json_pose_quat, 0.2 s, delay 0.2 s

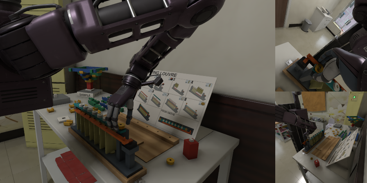R 280 -147 930, 0 0 -100, -100 -10 0, 39, tips 13 14 105, 20 65 105, 5 65 106, -8 34 55, -18 33 50. Base. Camera -4 -521 1143, 66 71 -23, 74 -67 2
{"arm": {"position": [0.280, -0.147, 0.930], "rotation": [0.001, 0.741, -0.671, -0.001], "gripper": 0.039, "thumb": [0.013, 0.014, 0.105], "index": [0.020, 0.065, 0.105], "middle": [0.005, 0.065, 0.106], "ring": [-0.008, 0.034, 0.055], "little": [-0.018, 0.033, 0.050]}, "base": [0.000, 0.000, 0.000]}

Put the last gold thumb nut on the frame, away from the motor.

{"arm": {"position": [0.291, -0.155, 0.951], "rotation": [0.000, 0.695, -0.719, 0.001], "gripper": 0.048, "thumb": [0.013, 0.009, 0.105], "index": [0.020, 0.070, 0.105], "middle": [0.005, 0.069, 0.106], "little": [-0.017, 0.033, 0.050]}}
